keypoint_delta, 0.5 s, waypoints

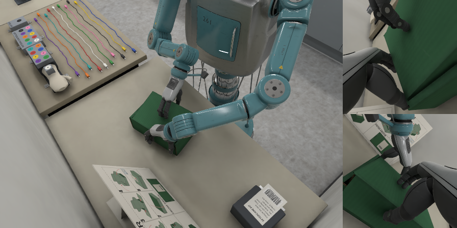R -61 795 593, -11 98 -14, -59 -18 -79, 67, tips 14 3 124, 21 85 125, 4 85 125. L -105 850 467, -9 99 -14, 83 0 -56, 76, tips 14 -1 125, 20 -92 125, 4 -92 126. Base. Camera 1700, -6 81 58, 100 8 0

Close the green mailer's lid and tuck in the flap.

R494505493499496499515508521t502511501i500495500m501498500 L501502503487499506511499493t502491501i500506501m500504500
